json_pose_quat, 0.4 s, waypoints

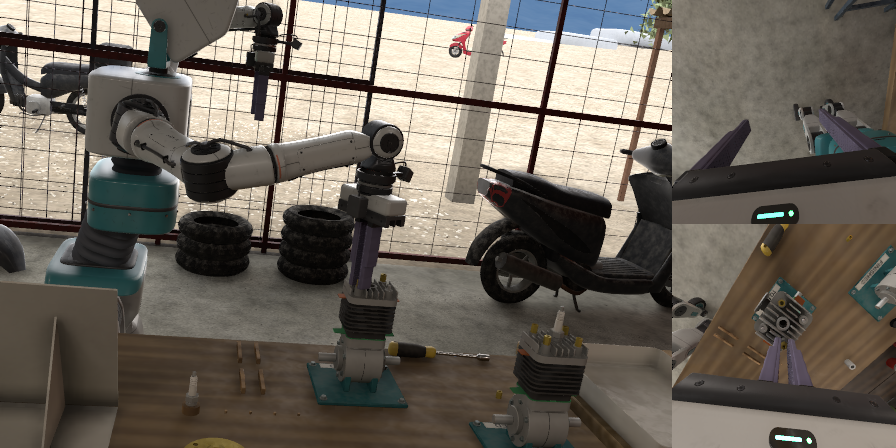R 476 -483 224, 0 0 -100, 49 -87 0, 13. L 324 299 416, 0 0 -100, 0 -100 0, 128. Base. Camera 152 -1718 638, 20 95 -24, 98 -17 14
{"right": {"position": [0.476, -0.483, 0.224], "rotation": [0.000, -0.968, -0.252, -0.001], "gripper": 0.013}, "left": {"position": [0.324, 0.299, 0.416], "rotation": [0.000, -1.000, 0.000, 0.000], "gripper": 0.128}, "base": [0.000, 0.000, 0.000]}

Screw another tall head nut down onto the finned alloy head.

{"right": {"rotation": [0.000, -0.957, -0.289, 0.000], "gripper": 0.024}}
